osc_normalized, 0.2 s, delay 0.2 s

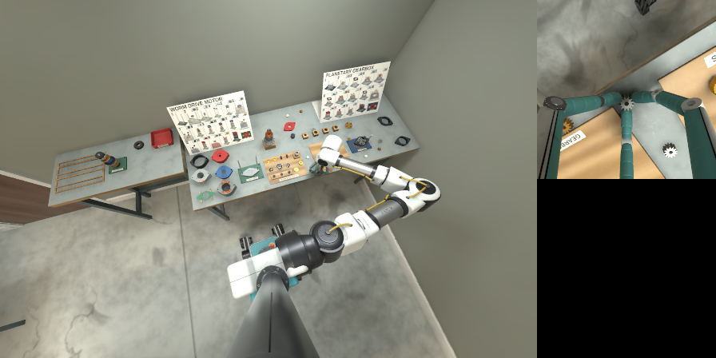R 401 -441 12, 0 0 -100, 91 42 0, 16, tips 0 -14 199, 13 7 200, -12 7 199. Base. Camera 84 -29 1012, 34 -11 -93, -33 -94 0

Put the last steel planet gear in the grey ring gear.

[-0.002, 0.001, 0.071, 0.000, 0.000, 0.000, 0.99, 0.000, 0.000, 0.000, 0.000, 0.000, 0.000, 0.000, 0.000, 0.000, 0.000, 0.000, 0.000]
